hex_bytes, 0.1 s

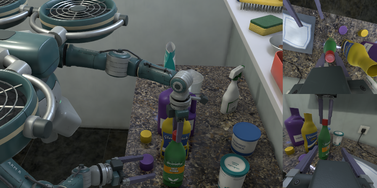R 13 817 707, 87 26 41, 43 -1 -90, 80. L 125 753 797, 0 100 0, -22 0 98, 31. Camera 1007, 0 58 81, 100 0 0

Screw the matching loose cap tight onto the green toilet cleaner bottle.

8008008008008008000008008008008008008001F3
